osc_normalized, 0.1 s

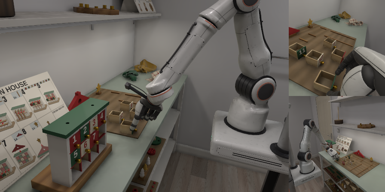R 529 97 919, 37 4 -93, 11 -99 0, 33, tips 22 28 177, 22 104 178, 9 62 105, -14 57 94, -30 55 84. Base. Camera 232 948 1427, 27 -88 -38, -94 -32 7

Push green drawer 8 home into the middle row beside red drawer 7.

[0.007, 0.000, -0.003, 0.000, 0.000, 0.000, 0.52, 0.000, 0.000, 0.000, 0.000, 0.000, 0.000, 0.000, 0.000, 0.000, 0.000, 0.000, 0.000, 0.000, 0.000, 0.000, 0.000, 0.000, 0.000]
